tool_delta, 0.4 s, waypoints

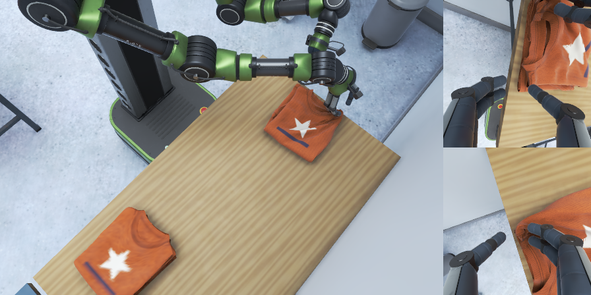R 402 1037 532, 28 93 -25, -82 9 -57, 34, tips 0 -26 145, 12 25 146, -12 25 146. L 308 1043 656, -7 91 -41, -55 -38 -75, 34, tips 0 26 145, 12 -25 146, -12 -25 147. Base. Camera 1102, 0 94 35, 100 -1 0

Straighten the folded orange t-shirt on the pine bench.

R523502458500500500501t500499500i500500500m500500500 L508503455500506502501t500500500i500500500m500500500 B500501500
